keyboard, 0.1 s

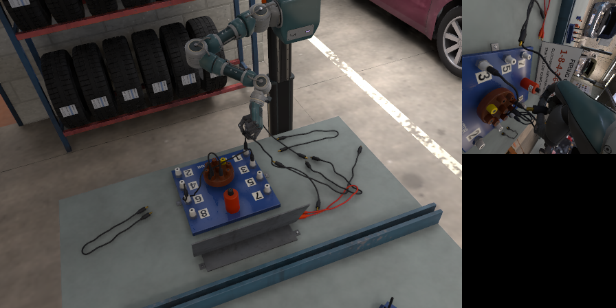R -55 1075 1270, -80 53 -28, 49 31 -81, 2, tips 13 36 105, 20 60 107, 7 45 62, -10 43 56, -22 42 51. Base. Camera 1283, -6 68 73, 100 9 0

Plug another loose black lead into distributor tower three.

> a3 f1 s5 k2 e3 j1 x2
